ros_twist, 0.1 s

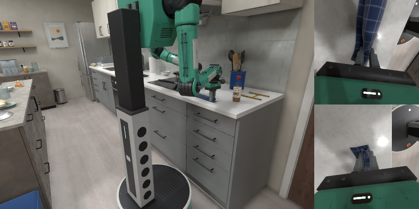R 426 -191 21, -3 0 -100, -99 15 3, 15. L 457 -14 19, -3 1 -100, -99 16 3, 14. Base. Camera -603 -831 414, 59 73 -34, 76 -65 -5

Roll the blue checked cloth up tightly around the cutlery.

right_twist: {linear: {x: 0.038, y: -0.013, z: -0.001}, angular: {x: 0.09, y: 0.71, z: 0.00}}
right_gripper: {position: 0.013}
left_twist: {linear: {x: 0.046, y: -0.006, z: -0.001}, angular: {x: 0.10, y: 0.71, z: -0.03}}
left_gripper: {position: 0.011}
cmd_vel: {linear: {x: 0.000, y: 0.000}, angular: {z: 0.00}}
